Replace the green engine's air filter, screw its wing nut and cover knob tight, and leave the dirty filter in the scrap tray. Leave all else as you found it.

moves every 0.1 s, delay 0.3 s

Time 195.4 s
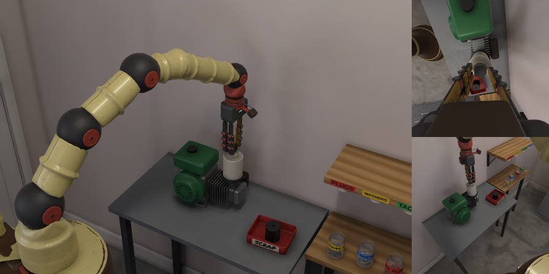C535 R523799661500600500566500575041e451690593

hold
hold
R500498498500500500478
hold
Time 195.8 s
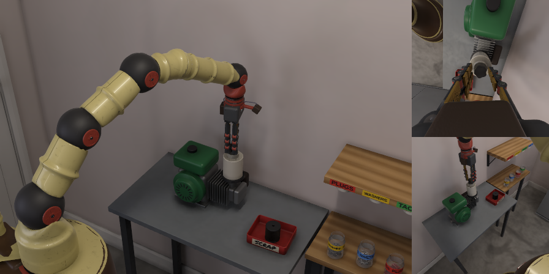C535 R522799661500600500531500595041e451690593

hold
hold
hold
hold
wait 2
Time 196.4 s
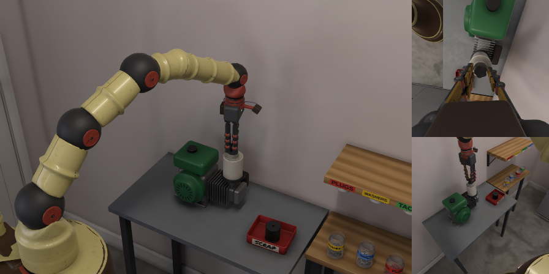C535 R523799661500600500531500595032e451690593

hold
hold
R499498498500509500500
R499498498500526500500
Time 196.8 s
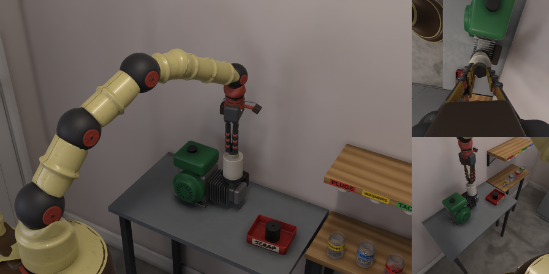C535 R523799661500600500531500595029e451690593

R499498498500541500500
R499498498500552500500
R499498499500557501500
R499498499500559501500
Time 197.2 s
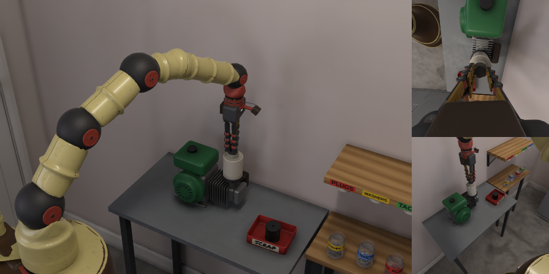C535 R523799661500600500541499591028e451689593

R499499499500559501500
R499499499500559501500
R499499499500559501500
R500499499500559501500
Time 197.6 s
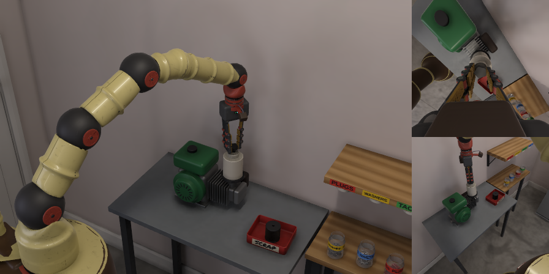C535 R522799661501600500597499526028e451690593

R500499499500559501500
R500499499500559501500
R500499499500559501500
R500499499500559500500
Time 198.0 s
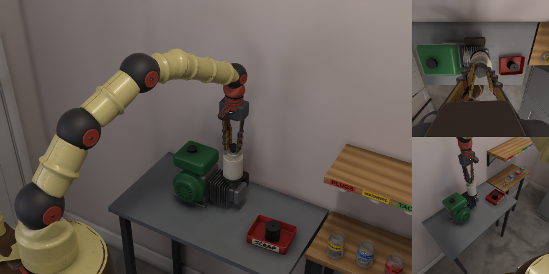C535 R523799661501600500581499442028e451690593

R500499498500559500500
R500499498500559500500
R500499498500559500500
R500499498500559500500
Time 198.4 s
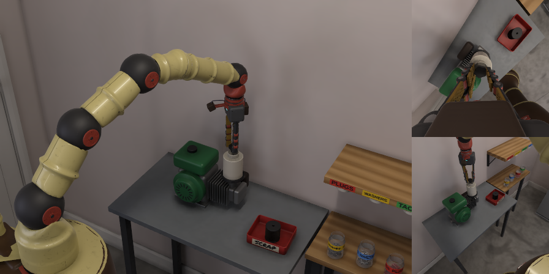C535 R523799661500600499517499402028e451690593

R500499498500559500500
R500499498500559500500
R500498498500559500500
R500498498500558500500
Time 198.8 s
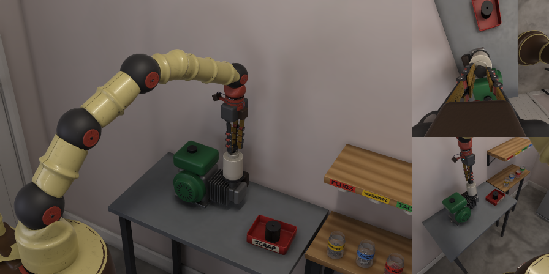C535 R523799661500600500435500424028e452691593

R500498498500555500500
R500498498500548500500
R500498498500534500500
R500498498500516500500
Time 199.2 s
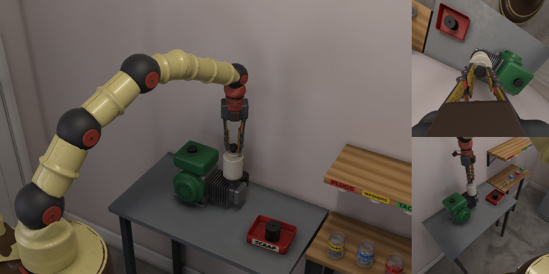C535 R523799661500600500401500513028e452690593

hold
Re506504507
hold
hold
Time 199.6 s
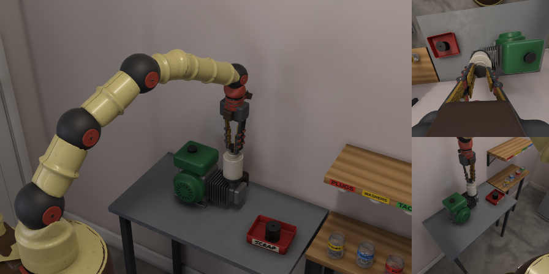C535 R523799661500600500419500559028e451690593

hold
R500498498500500500512
hold
hold
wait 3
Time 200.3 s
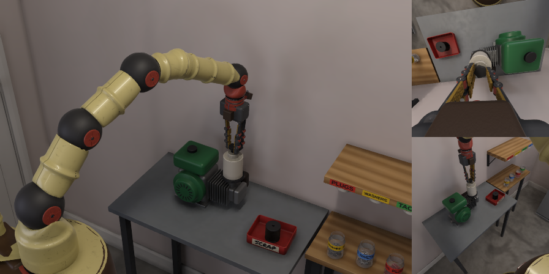C535 R523799661500600500420500559028e452690593

hold
R499499499
R499499499500490500500
R499499499500474500500
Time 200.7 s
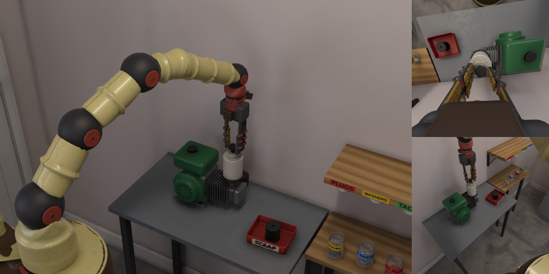C535 R523799661500600500420500559041e452690593

R499498499500459500500
R500498498500449500500
R500498498501443500500
R499498498501441500500
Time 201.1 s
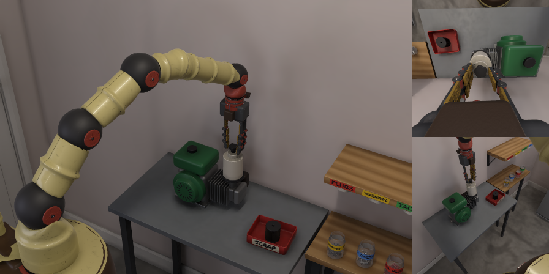C535 R523799661500600500410500544041e452690593

R499498498500441500500
R500498499500441500500
R500499499500441500500
R500499498500442500500
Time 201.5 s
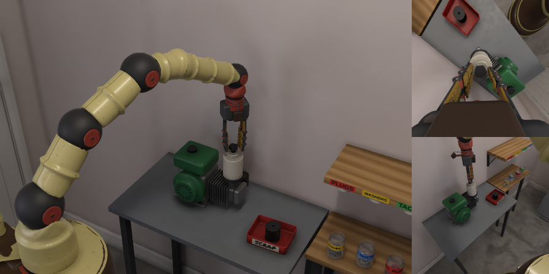C535 R523799661500600500406500465041e452690593

R499498498500442500500
R499497498500441500500
R499498498500441500500
R500499499500441500500
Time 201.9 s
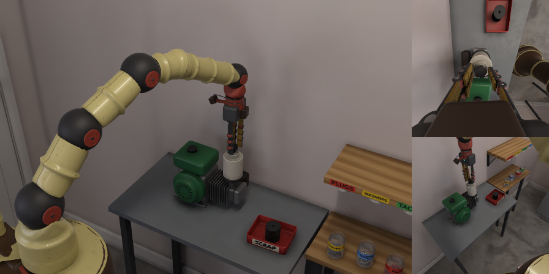C535 R523800661500600500458500409041e452690593

R500499499500441500500
R500498498500441500500
R499498498501441500500
R499498498501442500500
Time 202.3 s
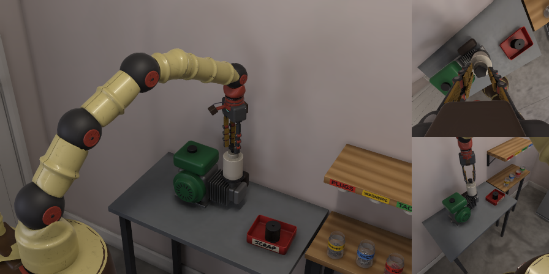C535 R522799661500600500553499415041e451690593

R500498498500442500500
R500498498500441500500
R500499498500441500500
R500499498500441500500
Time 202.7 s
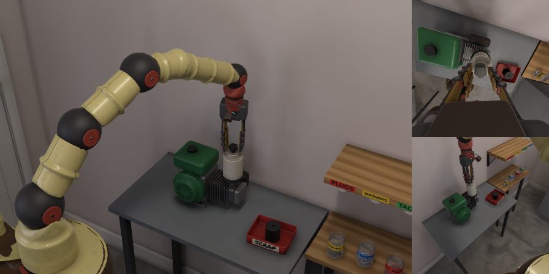C535 R522799661500600500599500486041e451689593

R500498498500445500500
R499498498501452500500
R499498498501467500500
R500498498500485500500
